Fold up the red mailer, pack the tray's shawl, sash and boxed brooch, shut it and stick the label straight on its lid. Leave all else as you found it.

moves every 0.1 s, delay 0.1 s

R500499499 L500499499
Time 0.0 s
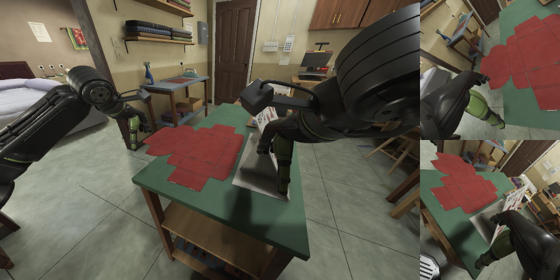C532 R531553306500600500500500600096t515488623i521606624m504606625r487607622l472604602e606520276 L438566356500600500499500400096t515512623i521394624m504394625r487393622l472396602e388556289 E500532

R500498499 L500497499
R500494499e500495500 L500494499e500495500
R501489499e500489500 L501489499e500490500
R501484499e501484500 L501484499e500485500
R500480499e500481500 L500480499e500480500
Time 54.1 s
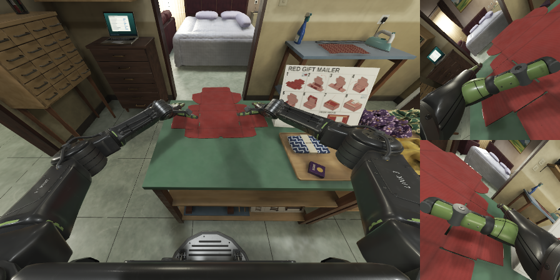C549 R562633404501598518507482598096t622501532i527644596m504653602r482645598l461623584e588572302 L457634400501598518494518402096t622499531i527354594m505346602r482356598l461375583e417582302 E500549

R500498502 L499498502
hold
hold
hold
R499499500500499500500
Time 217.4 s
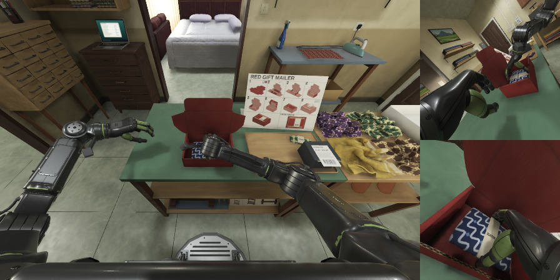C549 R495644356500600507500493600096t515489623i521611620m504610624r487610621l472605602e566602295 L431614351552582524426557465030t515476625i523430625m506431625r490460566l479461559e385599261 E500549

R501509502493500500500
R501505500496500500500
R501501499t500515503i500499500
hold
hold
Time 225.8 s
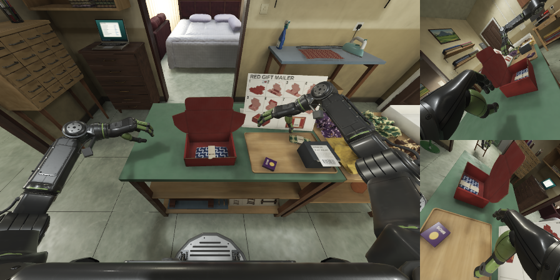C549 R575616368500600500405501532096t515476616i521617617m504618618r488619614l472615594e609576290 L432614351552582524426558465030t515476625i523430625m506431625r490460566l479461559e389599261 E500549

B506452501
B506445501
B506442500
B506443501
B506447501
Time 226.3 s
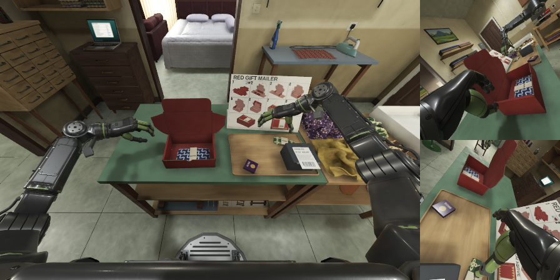C549 R574617367500600499405500532096t515476616i521617617m504618618r488619614l472615594e608576289 L431613351552582524426557465030t515476625i523430625m506431625r490460566l479461559e387599261 E500549

B506454501
B505463500
B503476500
B501489500
hold
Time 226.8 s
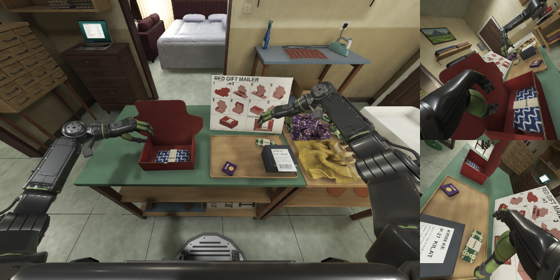C549 R573617367499600499405500532096t515476616i521617617m504618618r488619614l472615594e603576289 L430613351552582524425557465030t515476625i523430625m506431625r490460566l479461559e383599260 E500549

hold
hold
hold
hold
hold
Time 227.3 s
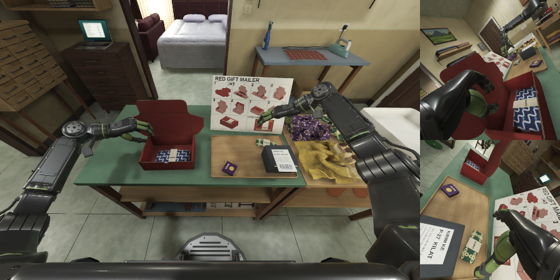C549 R574617367500600499405500532096t515476616i521617617m504618618r488619614l472615594e605576289 L431614351552582524426557465030t515476625i523430625m506431625r490460566l479461559e385599261 E500549

hold
hold
hold
Lt505505500i498495500m498495500
Lt513521500i497485501m498489501
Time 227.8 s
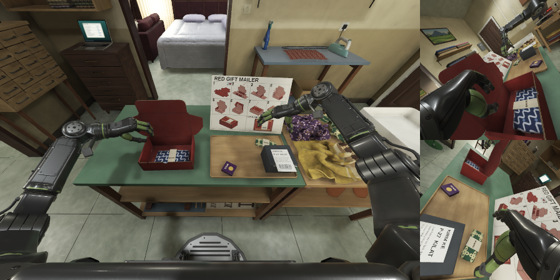C549 R574617367500600500405500532096t515476616i521617617m504618618r488619614l472615594e605576289 L431614351552582524426557465030t515476625i523430625m506431625r490460566l479461559e385599261 E500549

Lt512525501i497485501m499485503
Lt511527498i500485500m500485502
Lt511526494i502485499m500484501
Lt512525490i502485498m500484500
Lt512520489i502485497m500484499
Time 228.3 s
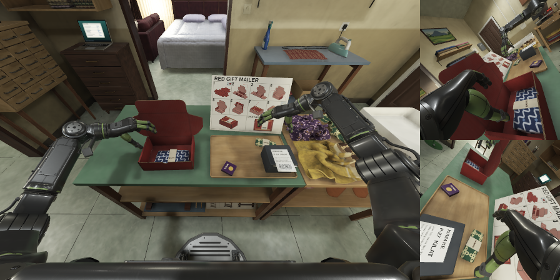C549 R574617367500600500405500532096t515476616i521617617m504618618r488619614l472615594e605576289 L431614351552582524426557465091t534513622i522406626m504408628r490460566l479461559e385599261 E500549

Lt513515489i501485496m500484498
Lt512508492i501485495m500484497
Lt511504494i501486494m500484496
Lt514502493i501489494m500484494
Lt515501492i501491494m500485493
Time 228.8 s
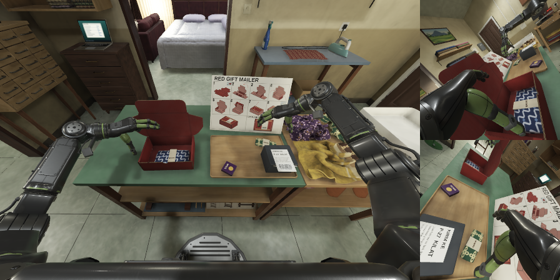C549 R574617367500600500405500532096t515476616i521617617m504618618r488619614l472615594e605576289 L431614351552582524426557465096t554530609i524382619m504381624r490460566l479461559e385599261 E500549

L500500498500500501500t514501492i501491494m500485492
L499504493497501507500t514500491i501490492m500486491
L497508488494501513500t513499492i501489492m500487491
L496509486494501515500t513499491i501490492m500490493
L497510485494501516500t512498490i501491492m500493496
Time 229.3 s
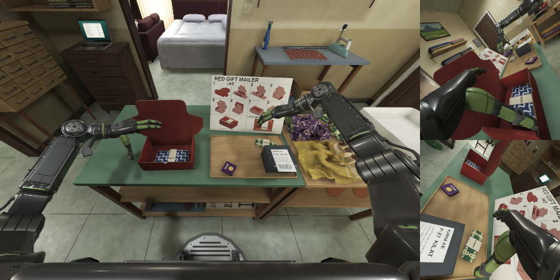C549 R574617367500600499405500532096t515476616i521617617m504618618r488619614l472615594e605576289 L430617348541589519419545463096t578526598i526366607m504358611r490460566l479461559e381595259 E500549

L497511486493502516500t511501488m500495497
L497512486493502516500t509501489i501496495m500495497
L497511486493501515500t508499492i501496495m500495495
L497511485493501516500t508497492i501496494m500495495
L497511485493502516500t508497492m500497497
